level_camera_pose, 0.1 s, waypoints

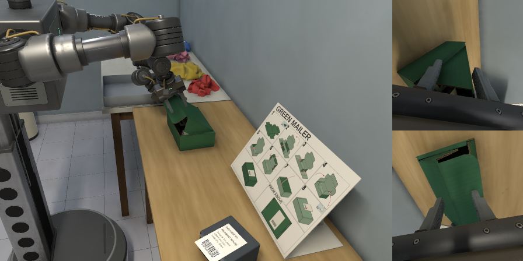R -46 564 1102, 33 92 19, -90 37 -24, 51. L -45 619 1249, 80 60 11, 60 -76 -26, 57. Base. Camera 1529, 2 52 85, 100 -5 0
R488641525533592519410537476051 L489655562580560511560424474057 B500500500

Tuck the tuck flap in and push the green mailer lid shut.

R488643525533592519410537476051 L488655562579560511561425474058
